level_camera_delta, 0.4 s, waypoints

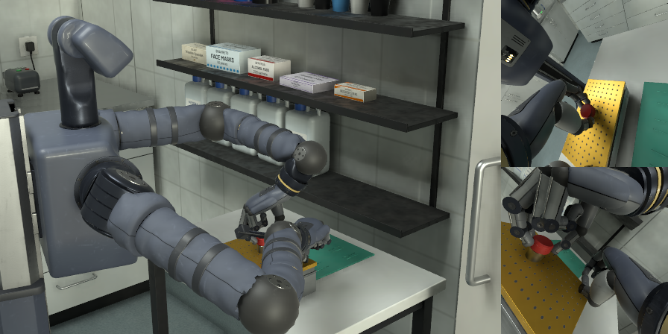R 117 710 1451, 21 87 45, 36 -50 79, 0, tips 17 40 105, 19 52 107, 7 44 68, -10 41 61, -21 40 55. L 16 681 1478, 0 100 0, 99 0 -11, 26, tips 16 -25 124, 24 -66 125, 6 -65 125, -10 -43 56, -22 -42 51. Camera 1589, -1 33 94, 100 2 0

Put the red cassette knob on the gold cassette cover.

R500502500500500500500t500501501i501499499m500500500r500500500l500500500 L500500502500479500518t500509500i500490500m500489500r500502503l500501502
